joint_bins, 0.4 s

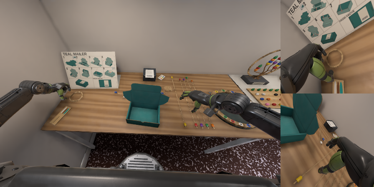R joints 13 77 -26 126 62 -42 15, 421 -271 942, 14 8 -99, 85 49 16, 82, tips 15 -2 125, 24 95 126, 6 95 126, -10 40 66, -21 39 60. L joints 28 73 -34 80 69 -45 10, 508 540 893, 3 0 -100, -99 -13 -3, 38, tips 15 -10 116, 15 -82 116, 6 -44 75, -10 -40 66, -22 -39 60. Torso joints 452. Base. Head 2 50. Camera 99 4 1417, 64 2 -77, 4 -100 0

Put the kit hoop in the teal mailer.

128 128 128 128 128 128 128 217 128 128 128 128 128 128 128 128 128 128 128 128 128 128 128 126 125 127 124 127 132 127 74 128 126 127 128 131 127 128 127 127 128 128 128 128 128 128 128 128 128 128 128 128
